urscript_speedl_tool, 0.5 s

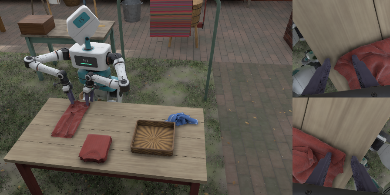R -672 1302 1701, 16 98 -8, -13 10 99, 50. L -525 1302 1677, -18 98 -3, -40 -10 -91, 54. Base. Camera 2106, -2 60 80, 100 3 0

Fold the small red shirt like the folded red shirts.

speedl(in_tool([0.002, 0.002, 0.017, 0.00, 0.00, 0.00]), a=5) # right
rq_move(156) # right
speedl(in_tool([0.003, -0.002, 0.016, 0.00, 0.00, 0.00]), a=5) # left
rq_move(146) # left
set_base([0.000, 0.000, 0.000])
